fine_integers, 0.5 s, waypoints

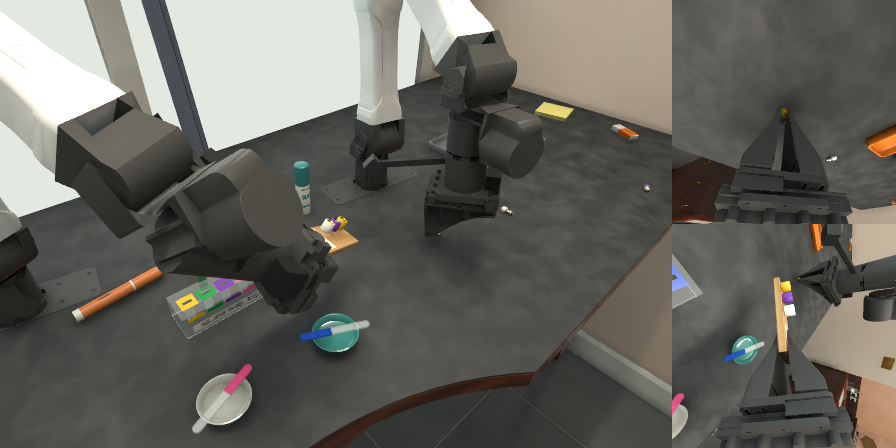R 290 38 130, -5 80 -60, 6 60 80, 8. L 261 266 30, 6 5 -100, -61 79 0, 9. Camera 623 -146 447, -66 43 -61, 54 84 0
29049,3754,13043,-492,-27426,-13712,808,26147,26586,2957,-9819,29015,458,897

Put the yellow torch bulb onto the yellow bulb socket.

29136,-3287,14863,-4273,-25696,-9081,0,26554,23408,9179,-1074,30089,2112,526
